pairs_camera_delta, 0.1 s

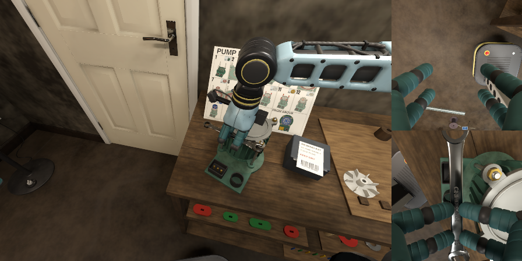R 106 24 469, 0 65 76, 55 -63 55, 3, tips 19 -10 109, 19 10 109, -19 10 109, -19 -10 109. L -427 116 319, 0 66 75, 99 -10 8, 56, tips 19 36 131, 19 -36 131, -19 -37 131, -19 36 131. Base. Head -7 49. Camera 558, 0 -66 -75

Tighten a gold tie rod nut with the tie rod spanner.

R: position x=+0 y=+0 z=+0 rotation rx=-0.1 ry=+0.0 rz=+0.0 grip=-3 thumb thumb_x=+0 thumb_y=+6 thumb_z=-4 index index_x=-1 index_y=-10 index_z=-9 middle middle_x=-1 middle_y=-11 middle_z=-9 ring ring_x=-1 ring_y=+11 ring_z=-10 | L: position x=+0 y=+0 z=+0 rotation rx=+0.0 ry=+0.0 rz=+0.0 grip=-1 thumb thumb_x=+0 thumb_y=+0 thumb_z=+0 index index_x=+0 index_y=+0 index_z=+0 middle middle_x=+0 middle_y=+0 middle_z=+0 ring ring_x=+0 ring_y=+0 ring_z=+0 | base forward=+0 left=+0 turn_left=+0.0 | head pan=-0.1 tilt=+0.0
